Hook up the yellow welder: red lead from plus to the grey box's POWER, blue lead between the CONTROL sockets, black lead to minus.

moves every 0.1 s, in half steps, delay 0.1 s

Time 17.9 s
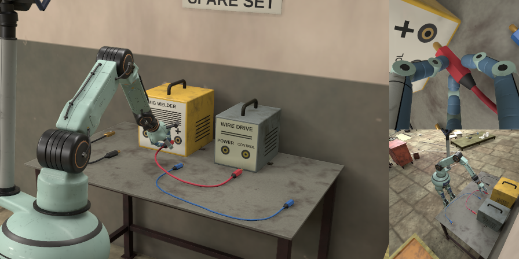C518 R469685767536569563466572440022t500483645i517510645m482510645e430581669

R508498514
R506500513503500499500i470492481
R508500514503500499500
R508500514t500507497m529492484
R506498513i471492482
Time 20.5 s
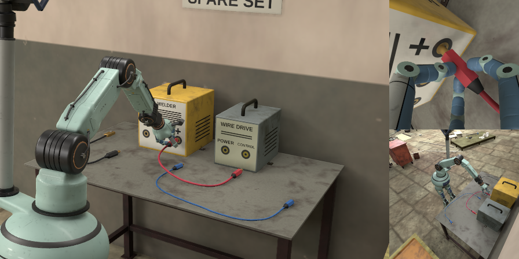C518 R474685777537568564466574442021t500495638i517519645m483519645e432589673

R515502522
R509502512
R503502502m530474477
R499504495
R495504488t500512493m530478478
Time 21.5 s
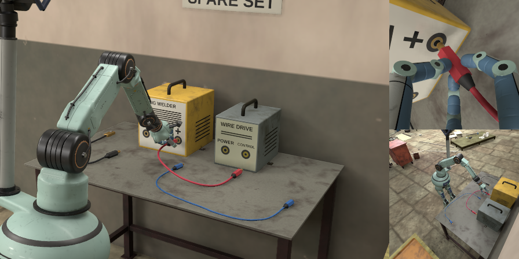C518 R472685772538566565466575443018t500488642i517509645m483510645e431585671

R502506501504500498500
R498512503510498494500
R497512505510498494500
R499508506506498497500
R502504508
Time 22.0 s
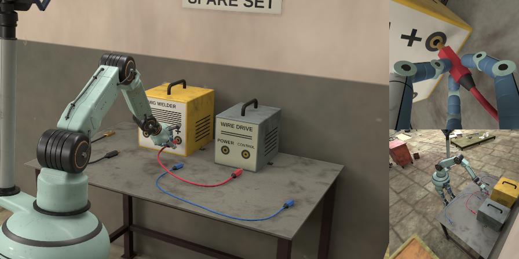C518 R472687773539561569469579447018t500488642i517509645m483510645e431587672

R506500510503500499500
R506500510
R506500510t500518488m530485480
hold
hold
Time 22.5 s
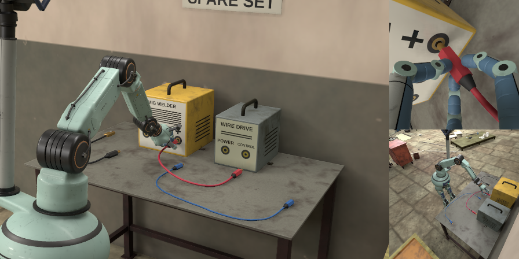C518 R473688775539560570470580448018t500489641i517510645m483511645e431589673

R500500500
R497498494
R499498495
hold
R502498501
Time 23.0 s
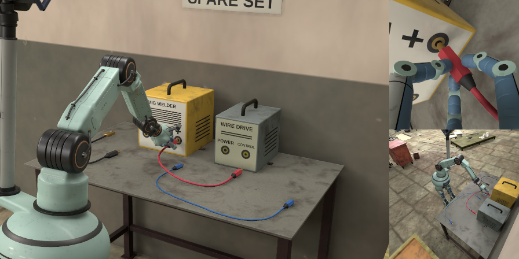C518 R473687774539560570470580449018t500489641i517510645m483510645e431588673

R504498505
R505500507
R504500509
hold
R501500503
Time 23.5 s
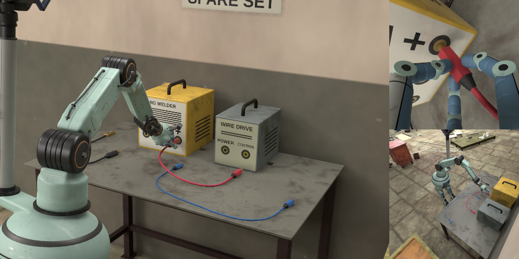C518 R474687776539560570470580448018t500489641i517510645m483511645e431589673

hold
hold
R505500507
R508500514
R509500517
R511500518i469484479m531485479
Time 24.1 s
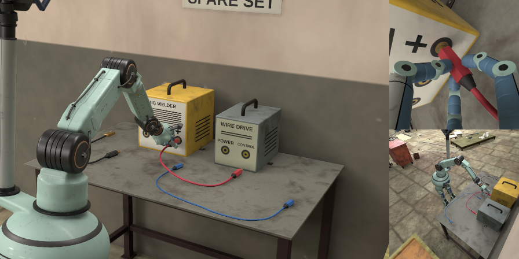C518 R475687778539560570470580448018t500489641i517510645m483511645e432591674

R511500518
R511502520
R514502524
R513502526500498500500t500513493i469480477m530480477
R514502524
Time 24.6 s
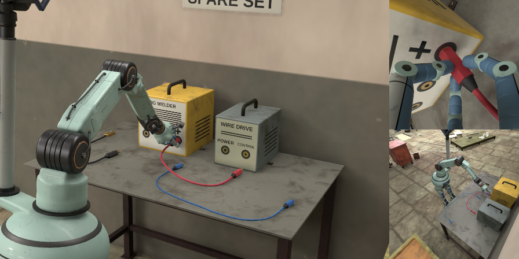C518 R476687780539560570470580448018t500492639i517513645m484513645e432593675

R512504523
hold
hold
R506504510
R498504496
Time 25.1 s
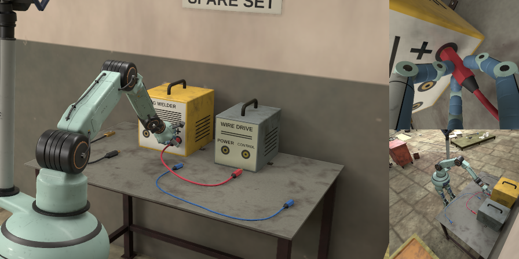C518 R476687780538561570470579447018t500491640i517512645m484513645e432593675

R497504494
R497502494
Rt500516490i468483478m530483478
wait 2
R499502497t500509495i483491491m517492491
R500502500t500499500i500499500m501500500
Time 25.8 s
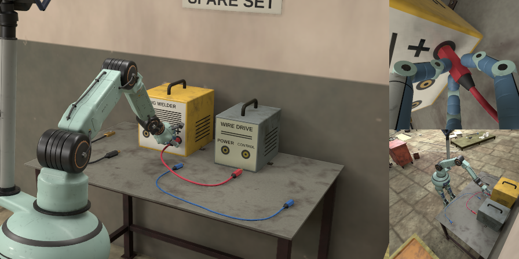C518 R475687779539560570470580448018t500488642i517509645m483509645e432591674

Rt500498500i502501500m498501500
Rt500496501i503502500m497502500
Rt500492502i505503500m495503500
Rt500487503i505504500m494504500
Rt500487504m496503501
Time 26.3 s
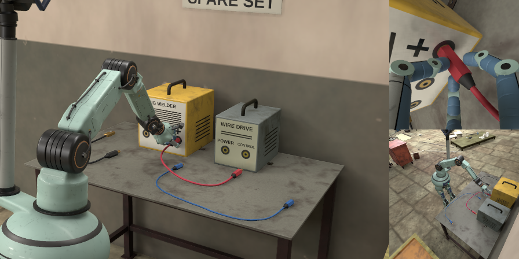C518 R475687779538560570470580448026t500484643i521511646m480511646e432591674

Rt500492503
R501498498t500493502i504503501m496503501
R498488492t500495500
R497476485
R505464471497500501500m498501500
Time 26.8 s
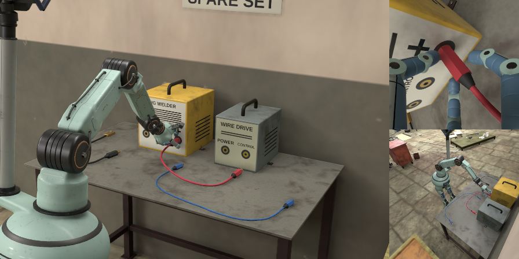C518 R475686778538560570470580448047t500468647i527516647m473516647e432588673

R522456457494500503500i501501500
R550464445490500506500
R572480438487500506500
R586494438485502505500
R589502440487504506500
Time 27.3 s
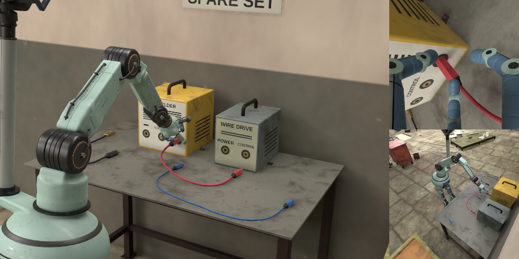C518 R484678766536566566468575443050t500467646i528516647m472516647e436579665

R590510443487504506500
R592514444490504506500
R592518444491504504500
R591518446491504504500
R592522447493504505500
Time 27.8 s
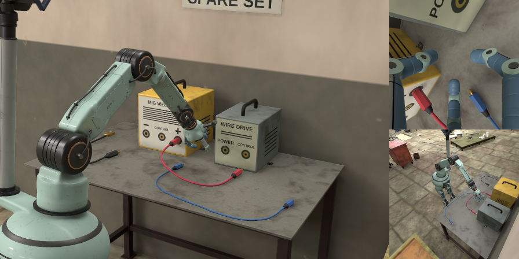C518 R512681749535575557462566436050t500467646i529517647m472516647e451582658

R590524448493504505500
R586528450493502505500
R587532453493500505500
R577538458493498505500
R558542466493496505500
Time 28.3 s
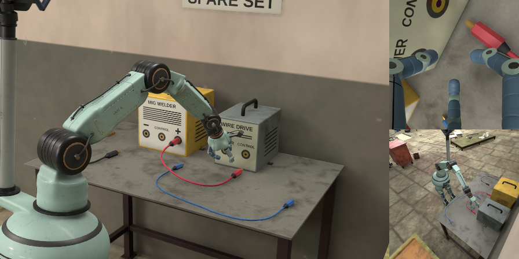C518 R534688737532580551458560432050t500467646i529517647m472516647e462590654

R534542480495498504500
R516534493
R505520499
R500506500498500499500
hold
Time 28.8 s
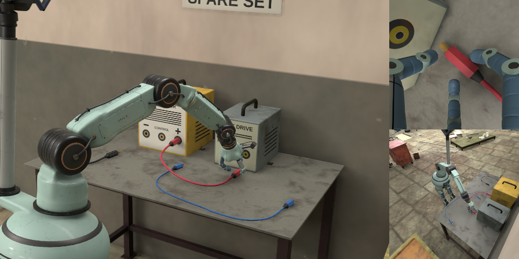C518 R543697732529583548457556429050t500467646i529517647m472516647e468600654

R500500500
hold
R498504499
R497506498
R495510497500502500500
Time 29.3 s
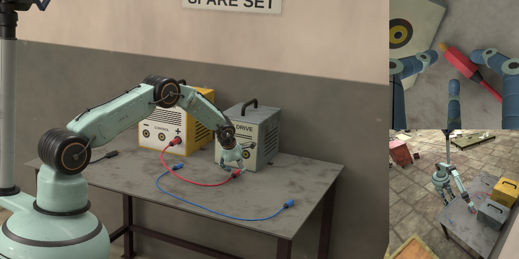C518 R542698732529583548457556429050t500467646i529517647m472516647e468600654

R496514495
R497518498
R498520499t500504500i495497500m504497500
R500520500
R500516500t500504500m504497500
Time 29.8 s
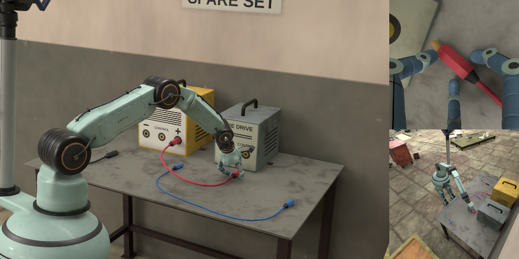C518 R541702731529583548457556429049t500468646i528516647m472516647e468602654

R500512500t500504500i495498500m505498500
R500512500t500504500i495499500m505499500
R500512500t500504500
R499512502t500499501i496500501m504500501
R499512502t500499500i496500501m504500501
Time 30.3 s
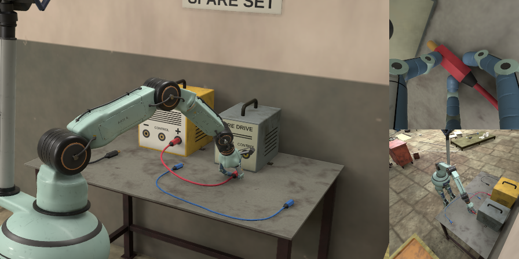C518 R542703731530583548457556429032t500473647i520509646m479510646e469603654

R500514500i500503501m504500501
Rt500504499i497501499m503501499
Rt500508498i494500498m506500498
hold
Rt500507498i494499498
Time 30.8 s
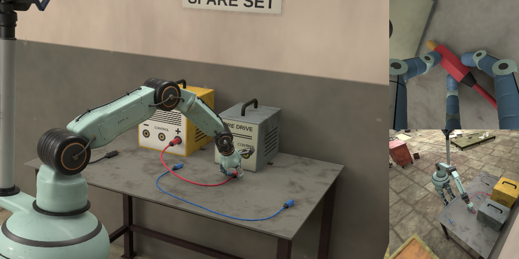C518 R542704731530582548457557430030t500473646i519509646m481508646e469603654

hold
hold
R500504500499500502500
R497496501500500500500
R497478501i494497497m506498497
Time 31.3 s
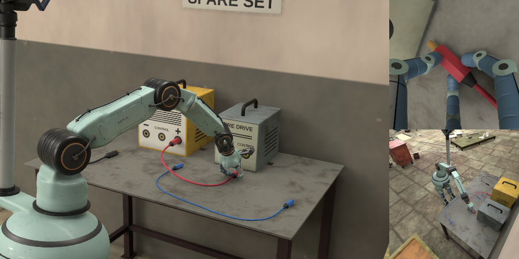C518 R542703731530582548457557430030t500473646i519509646m481509646e469603654

R495458501503500499500t500506498i492496497m508496496
R482444504508498502500i491495496m510495496
R467442506513498505500t500505498i489495495m510495495
R444452514517498510500t500506498i488495495m511495495
R426468520519496511500t500507498i487495494m512495494
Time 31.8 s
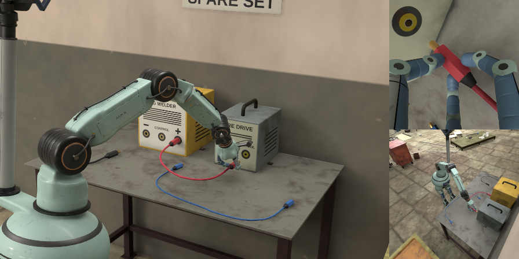C518 R536691733528579555456561434026t500477645i519508646m482508646e464590652

R431482528520496509500i486494494m513495494
R451490534520498505500t500507497i485494493m514494493
R477496536515500502500t500508497i483493492m515493493
R497500530508500498500t500509496i482493491m516493492
R504502518
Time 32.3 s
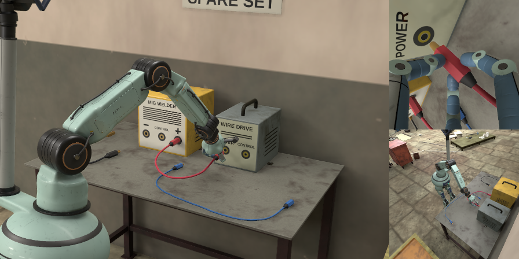C518 R523687740523571567454568443025t500478645i519508645m482508645e461587653

R501500505i482494491m516493492
hold
Ri481494491
Rt500507497
Ri481495491
R501502505496502502500m517493492
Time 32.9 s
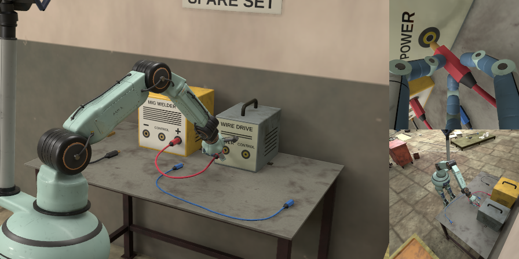C518 R523687742523570568455570444024t500479645i518507645m482508645e461588654

R505502512493504505500
R506500513494504503500
R506498513496504502500m517494491
R506498513
R506500510i480496490
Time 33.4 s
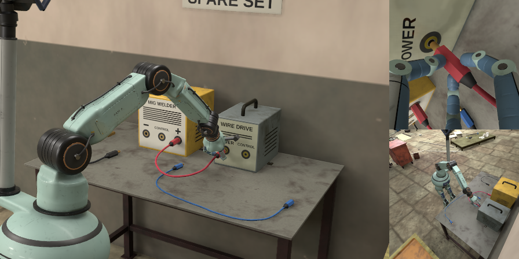C518 R525688745523573564452566442024t500479645i518508645m483508645e461590655

R506502510
R506500510
Ri481496491
R501500503t500506498
hold
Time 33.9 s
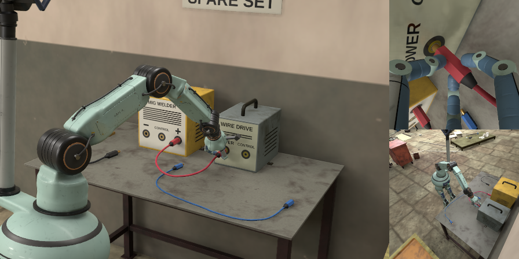C518 R526688747523573564452566442024t500480644i518509645m483509645e461593656

R501502503498500499500i480495490
Rm518493491
Ri481496491
hold
Rt500508497i476493487m521491488
R503502506502500501500t500517492i467487477m531485479
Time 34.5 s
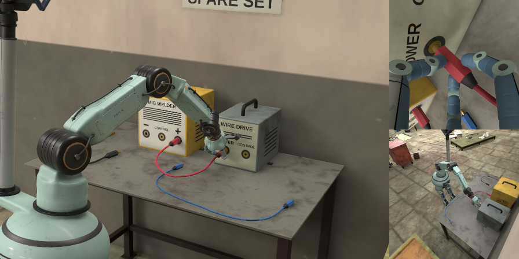C518 R526688747524573564452566442024t500480645i518509645m483510645e461593657

R508502514503500499500t500519490i465486474m533484476
R509502517504500498500
R509504517
R510504519t500517491
R510504522t500516492i465485475
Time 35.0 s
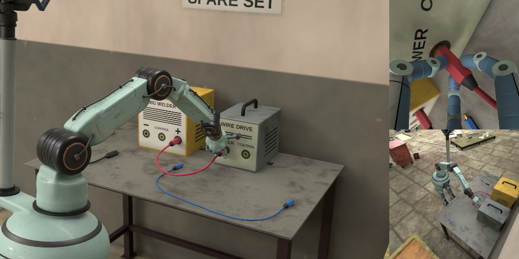C518 R528687751524572566453568444022t500482643i517510645m483510644e462596658

R510504522503502499500i466485475
R513504526t500517490i470481478m530481478
R512506523501500498500
R510506522
Rt500514492
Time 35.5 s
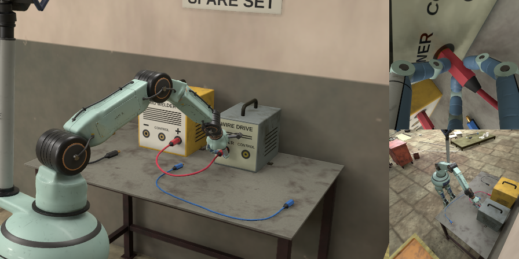C518 R528687752525571566453568444022t500487641i517514644m483514644e462597658

hold
R510506519
R503506506
R496506495
R495506493
R495504493
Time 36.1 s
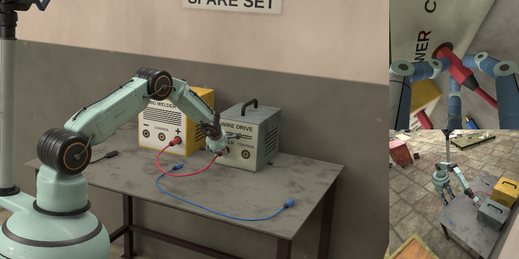C518 R528687751525570566453569445021t500485642i517510645m483511644e462595658

R496504495t500518490i469484479m530484480
hold
hold
R500500500500500500500
hold
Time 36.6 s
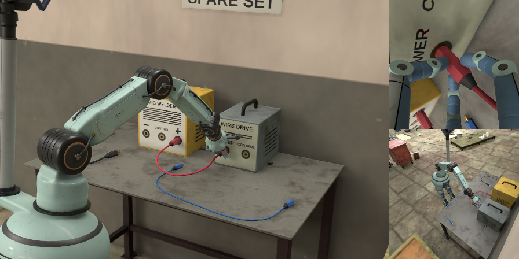C518 R528687750526570567453569445021t500484643i517509645m483509645e462594657

hold
hold
Rt500512494i480491489m519490489
R499502497t500502499i496498499m504498499
R498504496499500502500t500498500i501501500m499501500
Rt500496500i503502500m497502500
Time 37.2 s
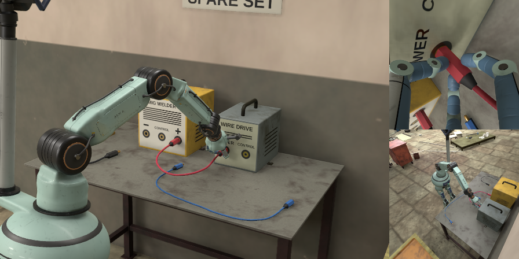C518 R528687750526570567453570445023t500483643i519509646m482510645e462594657

hold
Rt500498500m498501500
Ri501501500m499501500
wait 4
Rt500498501i502501500m498501500
Rt500496502i502502501m497502501
Rt500494503i503503501m497502501
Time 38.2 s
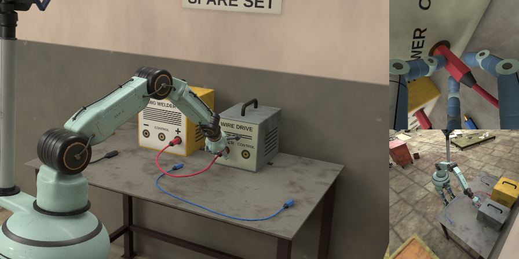C518 R527688750525570567453569445030t500479643i522511646m479512645e462594657

Rt500495502m497502501
R499496497t500495502i503502501m497502501
R498486492i502502500
R497474480500502500500
R501464462497504501500t500499500
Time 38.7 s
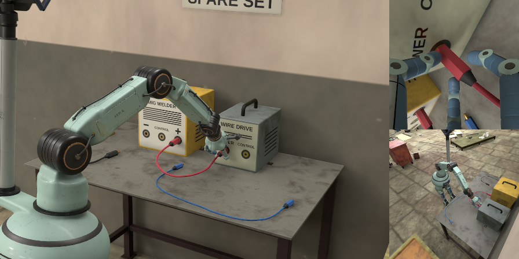C518 R527686749525570567453569445042t500472647i525514647m475514646e461593656

R511462444t500499500
R528470426497502498500
R542480414495502497500
R549490410494502499500
R552498412494502499500
